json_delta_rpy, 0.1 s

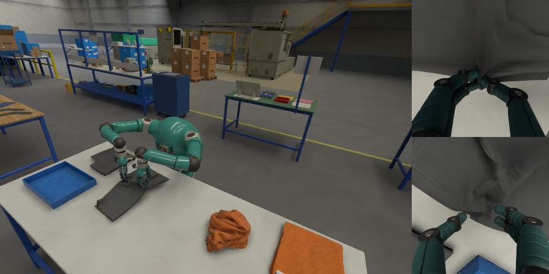R 515 -29 74, 1 4 -100, 73 68 4, 49, tips 0 -34 146, 12 33 146, -12 33 147. L 526 161 78, 0 -1 -100, -100 0 0, 0, tips 0 8 143, 12 -9 145, -12 -8 145. Base. Camera 1180 933 909, -78 -43 -45, -50 86 5

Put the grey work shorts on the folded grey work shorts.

{"right": {"position": {"x": -0.1, "y": -2.8, "z": 0.1}, "rotation": {"roll": -0.2, "pitch": 0.0, "yaw": -3.4}}}
